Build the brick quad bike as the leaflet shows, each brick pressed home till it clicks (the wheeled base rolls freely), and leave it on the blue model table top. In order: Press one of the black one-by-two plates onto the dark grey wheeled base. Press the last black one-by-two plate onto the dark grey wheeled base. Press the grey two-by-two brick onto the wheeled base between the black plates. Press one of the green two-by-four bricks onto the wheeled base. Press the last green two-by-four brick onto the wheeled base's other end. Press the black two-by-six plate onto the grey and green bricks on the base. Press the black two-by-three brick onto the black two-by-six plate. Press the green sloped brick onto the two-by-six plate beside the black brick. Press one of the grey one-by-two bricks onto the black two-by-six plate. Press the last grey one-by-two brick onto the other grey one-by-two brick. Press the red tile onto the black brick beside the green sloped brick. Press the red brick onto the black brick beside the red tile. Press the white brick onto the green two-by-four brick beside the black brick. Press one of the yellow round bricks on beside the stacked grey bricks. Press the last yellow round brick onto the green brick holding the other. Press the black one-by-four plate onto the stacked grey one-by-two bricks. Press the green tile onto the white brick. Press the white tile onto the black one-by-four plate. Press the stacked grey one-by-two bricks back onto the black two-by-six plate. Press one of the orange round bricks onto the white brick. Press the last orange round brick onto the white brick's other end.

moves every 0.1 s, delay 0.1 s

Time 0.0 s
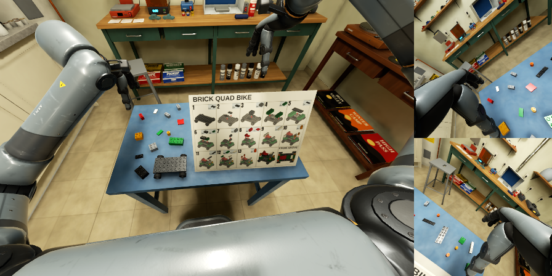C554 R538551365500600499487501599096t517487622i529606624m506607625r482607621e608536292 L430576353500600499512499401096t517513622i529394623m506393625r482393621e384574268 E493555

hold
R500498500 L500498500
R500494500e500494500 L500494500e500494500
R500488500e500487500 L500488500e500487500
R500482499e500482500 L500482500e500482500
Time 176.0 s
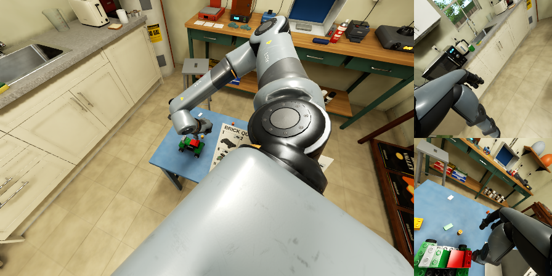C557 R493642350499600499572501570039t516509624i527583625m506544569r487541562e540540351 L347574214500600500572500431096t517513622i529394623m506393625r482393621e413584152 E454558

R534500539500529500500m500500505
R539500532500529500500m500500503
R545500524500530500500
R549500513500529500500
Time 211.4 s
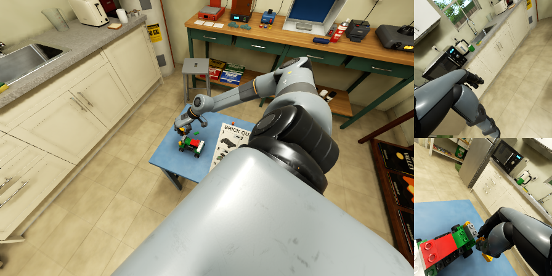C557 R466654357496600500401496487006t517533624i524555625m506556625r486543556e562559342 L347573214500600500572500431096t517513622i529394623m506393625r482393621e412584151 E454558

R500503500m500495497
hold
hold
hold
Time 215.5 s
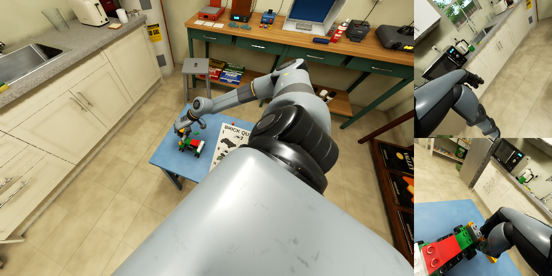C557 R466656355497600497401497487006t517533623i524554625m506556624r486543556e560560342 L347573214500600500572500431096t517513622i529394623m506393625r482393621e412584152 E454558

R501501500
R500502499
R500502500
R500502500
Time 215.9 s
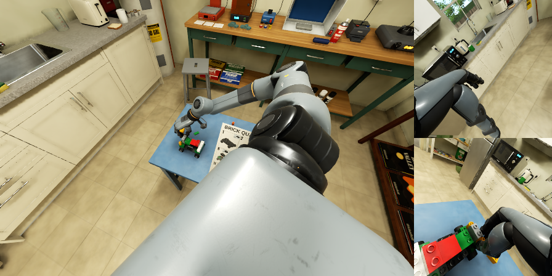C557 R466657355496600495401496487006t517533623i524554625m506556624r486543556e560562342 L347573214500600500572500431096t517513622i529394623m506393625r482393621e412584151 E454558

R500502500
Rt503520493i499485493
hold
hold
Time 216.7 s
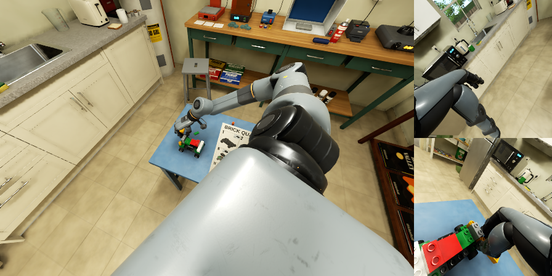C557 R466658355496600496401496487006t517533623i524554625m506556624r486543556e560562342 L347573214500600500572500431096t517513622i529394623m506393625r482393621e412584152 E454558

R501504500
R501504500
hold
hold
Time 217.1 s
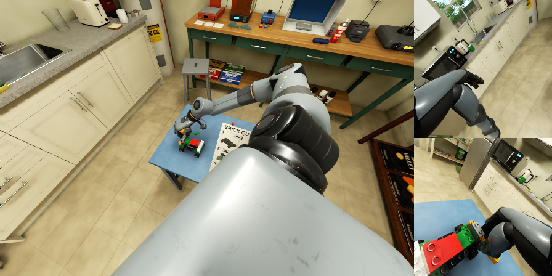C557 R465658355496600496401495487006t517533623i524554625m506556624r486543556e560563342 L347573214500600500572500431096t517513622i529394623m506393625r482393621e412584152 E454558

R501504500
hold
hold
hold
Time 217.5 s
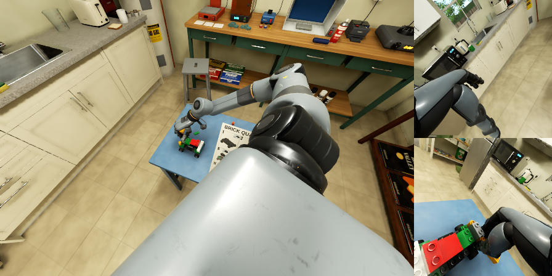C557 R465658355496600496401495487006t517533623i524554625m506556624r486543556e560563342 L347573214500600500572500431096t517513622i529394623m506393625r482393621e412584152 E454558

R501505500
hold
Rm500494498
hold
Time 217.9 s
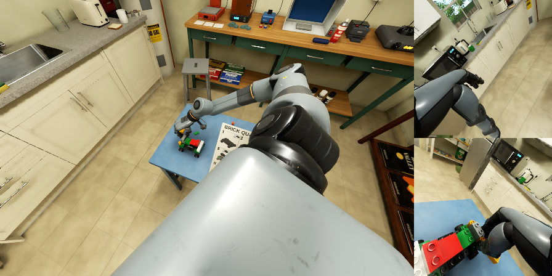C557 R465658355496600496401495487006t517533623i524554625m506556624r486543556e560563342 L347573214500600500572500431096t517513622i529394623m506393625r482393621e412584152 E454558

hold
hold
R501503500t502514496i499489496m500496499
R501501500t501504499i500497499m500499500
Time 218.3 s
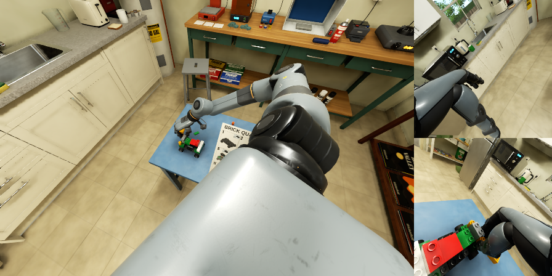C557 R465658355496600496401495487006t517533623i524554625m506556625r486543556e560563342 L347573214500600500572500431096t517513622i529394623m506393625r482393621e412584152 E454558

R501501500t500499500i500501500m500501500
R501500500t500499500
R501494500t500498500i500501500m500502500
R500485500t500498500i500502500m500502500
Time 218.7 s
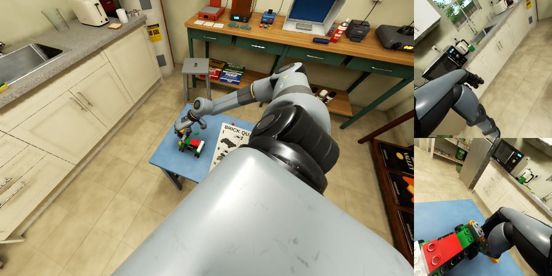C557 R466658355496600496401496487010t516531624i524556625m506558625r486543556e560563342 L347573214500600500572500431096t517513622i529394623m506393625r482393621e412584152 E454558

R499477500t500495499i501509500m500507499r500499502
R500475499t500497500r500499505
R500479499t500499500m500505500r500500506
R500485500t500502500r500499505
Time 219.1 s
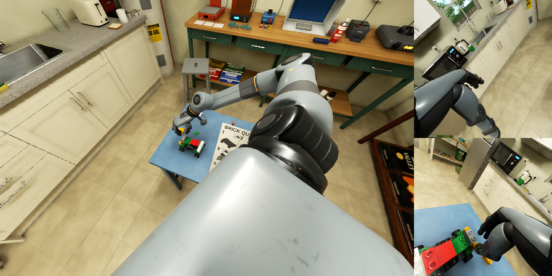C557 R466650355496600496401496487020t516527623i525563625m506563624r487542558e562556342 L347573214500600500572500431096t517513622i529394623m506393625r482393621e412584152 E454558

R500490500r500499505
R500492501r500499504
hold
R500498500r500500502
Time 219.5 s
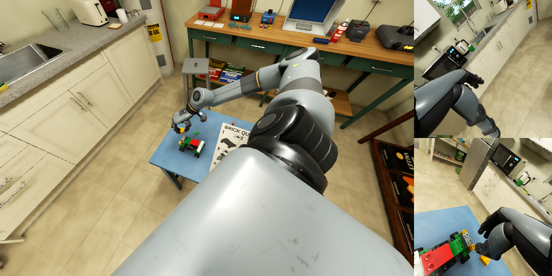C557 R466644355496600496401496487020t516529623i525565625m506565625r487541565e563553342 L347573214500600500572500431096t517513622i529394623m506393625r482393621e412584151 E454558

hold
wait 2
Rt500495501i500506501m500496498
Rt500483503i502519503m500485486
Rt500470501i502528501m500478467
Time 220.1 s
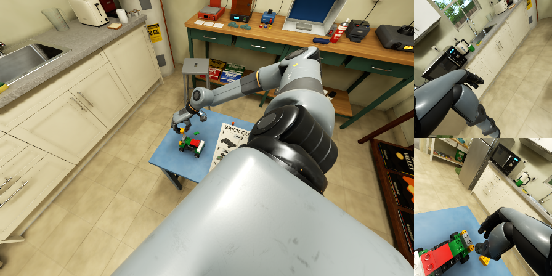C557 R466644355496600496401496487021t516528623i525566625m506564624r487541567e563552342 L347573214500600500572500431096t517513622i529394623m506393625r482393621e412584151 E454558

Rt501467498i503532497m500483461
Rt500474496i502522496m500495470
Rt500485497m500499485
Rm500499494
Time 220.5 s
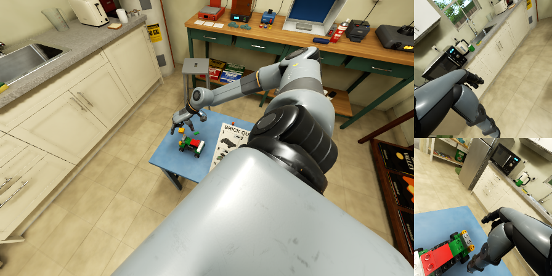C557 R466644355496600496401496487066t517491623i529604624m506543581r487541567e563552342 L347573214500600500572500431096t517513622i529394623m506393625r482393621e412584151 E454558

Rm500500495
Rt501500500i500499500
R500494500t500506502i499494501
R500484500t500511502i499489501
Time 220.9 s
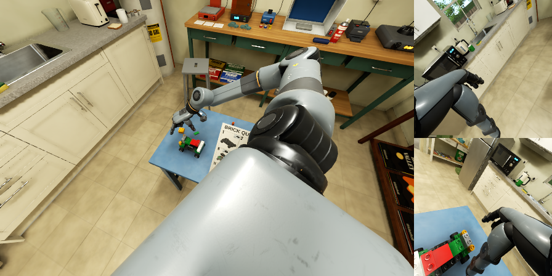C557 R466644355496600495401496487070t517488622i529604624m506543575r487541567e563552342 L347573214500600500572500431096t517513622i529394623m506393625r482393621e412584151 E454558

R500473500t500512501i499486498
R500464499t500512498i499488495
R500464499t500510494i499488489
R500470500t500511487i499488486
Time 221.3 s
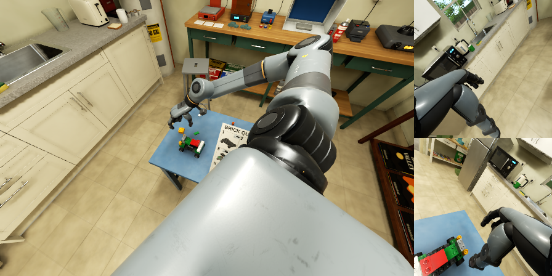C557 R466631355496600496401496487046t517503623i527587621m506544575r487541567e565545342 L347573214500600500572500431096t517513622i529394623m506393625r482393621e412584151 E454558

R500484500t500511486i499489490
R500498500t500510490i499490495
R500505501t500511495i499491499
R500505501t500510498i499494499
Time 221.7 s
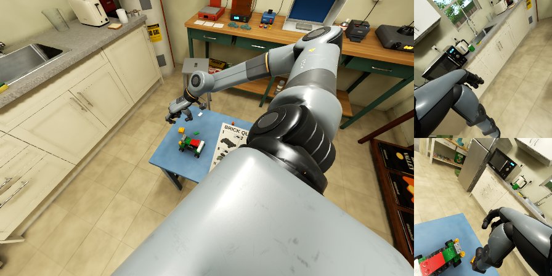C557 R466626355496600496401496487027t517515609i526574609m506544575r487541567e566541341 L347573214500600500572500431096t517513622i529394623m506393625r482393621e412584152 E454558

R500503500t500501499
Rt500496500
Rt500501500
Rt500503500
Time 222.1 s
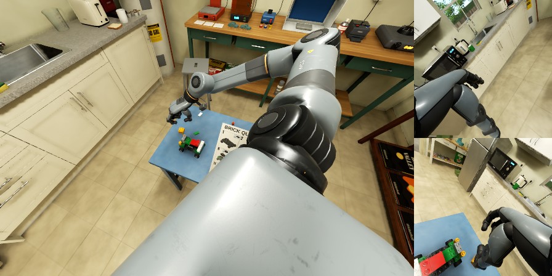C557 R466627355496600495401496487020t517520608i526568609m506544575r487541567e566542341 L347573214500600500572500431096t517513622i529394623m506393625r482393621e412584152 E454558

Rt500504500
Ri500497499 B500500498
Ri500500501 B500500488
Rt500502500i500499500 B500500472
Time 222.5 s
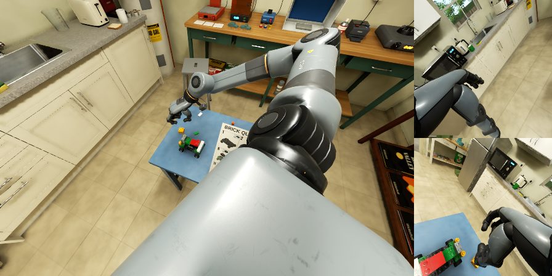C557 R466627355496600495401496487016t517523608i526567608m506544575r487541567e566542341 L347573214500600500572500431096t517513622i529394623m506393625r482393621e412584151 E454558

R501500501500501500500t500501500i500501501 L500500501 B500500454
R502501501 L501499503 B500500441
R503501501i500501500 B500500433
B500500430
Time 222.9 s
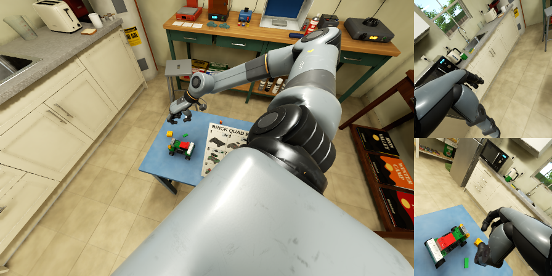C557 R466627355496600496401496488014t517525608i526567609m506544575r487541567e566542341 L347573214500600500572500431096t517513622i529394623m506393625r482393621e412584152 E454558

L500500500 B500500430
B500500435
B500500445
B499500459
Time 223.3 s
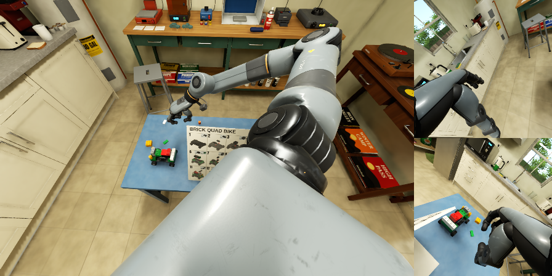C557 R466627355496600495401496488015t517525608i526568609m506544575r487541567e564541342 L347573214500600500572500431096t517513622i529394623m506393625r482393621e413584150 E454558

R499500500 L500500499 B499500474
R499499499 L500500497 B501500490
R498499498 L500500496 B511500500
B525500504
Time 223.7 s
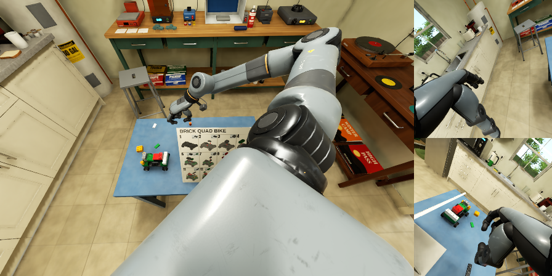C557 R466627355496600496401495488015t517525608i526568609m506544575r487541567e566542341 L347573214500600500572500431096t517513622i529394623m506393625r482393621e412584152 E454558

B540500505
B550500506
B553500506
B549500505
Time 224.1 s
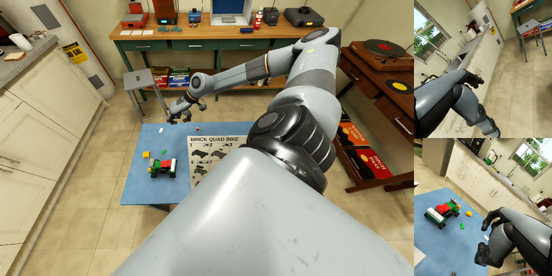C557 R466627355496600496401496488015t517525608i526568609m506544575r487541567e568542339 L347573214500600500572500431096t517513622i529394623m506393625r482393621e414584149 E454558

B540500505
L504498496 B525500503
hold
hold
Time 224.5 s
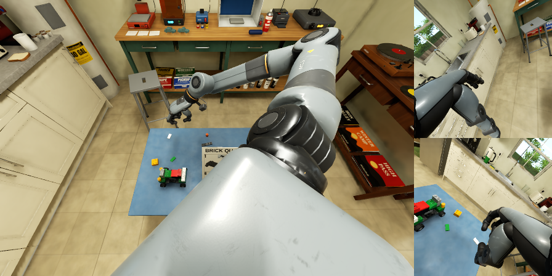C558 R466628354497600495401496488015t517525608i526568609m506544575r487541567e568542340 L347573214500600500572499431096t517513622i529394623m506393625r482393621e414584150 E454558

hold
hold
hold
R498501502
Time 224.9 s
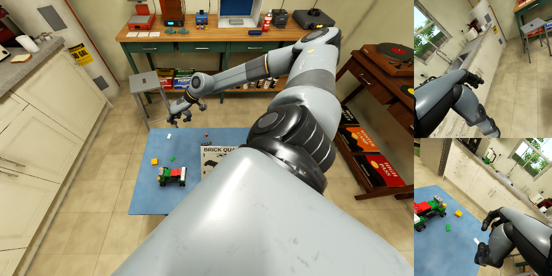C557 R465627355496600496401496488015t517525608i526568609m506544575r487541567e565542342 L347573214500600500572500431096t517513622i529394623m506393625r482393621e412584152 E454558

hold
hold
hold
hold
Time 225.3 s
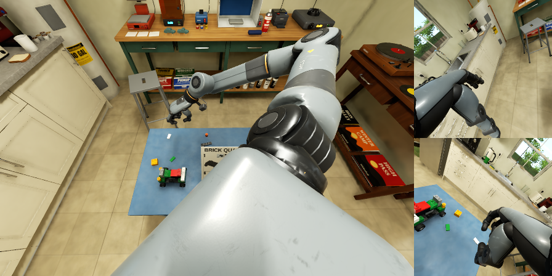C557 R466627355496600496401496488015t517525608i526568609m506544575r487541567e566542341 L347573214500600500572500431096t517513622i529394623m506393625r482393621e412584152 E454558

R506504500500496500500
R513508499500491500500
R518515499501483499500
R519521498501475499500
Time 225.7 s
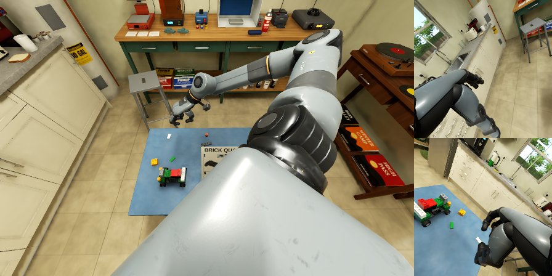C557 R469630355497600496402496479015t517525608i526568609m506544575r487541567e567542340 L347573214500600500572500431096t517513622i529394623m506393625r482393621e413584151 E454558

R518524499501471499500
R517525499501470499500
R517524499501471499500
R518524498501471499500
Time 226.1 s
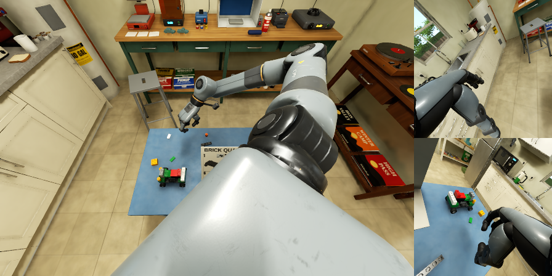C557 R477640354499600496420497440015t517525608i526568609m506544575r487541567e565550342 L347573214500600500572500431096t517513622i529394623m506393625r482393621e412584151 E454558

R518524498501471500500
R517524498501471500500
R517524499502471499500
R517525499502471499500
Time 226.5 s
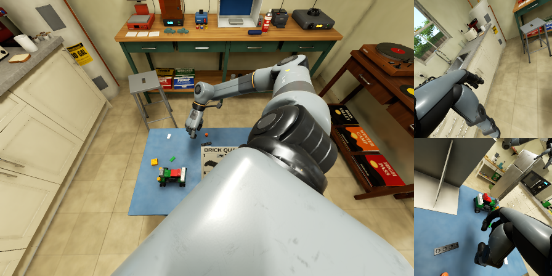C557 R485650353500600498452498412015t517525608i526568609m506544575r487541567e559558343 L347573214500600500572500431096t517513622i529394623m506393625r482393621e412584152 E454558

R516525499501471500500
R515524498501472500500
R514525498501476500500
R511523499501483500500
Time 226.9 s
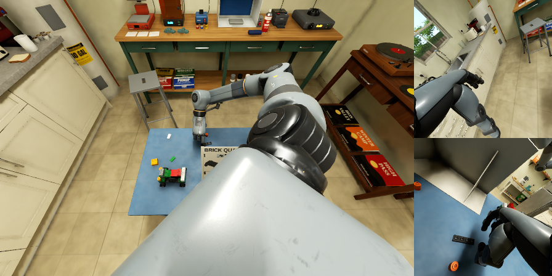C557 R492661352500600499493499400015t517525608i526568609m506544575r487541567e552564344 L347573214500600500572500431096t517513622i529394623m506393625r482393621e412584151 E454558

R507518499501491500500
R503511500
R501507500500499499500
R501505500
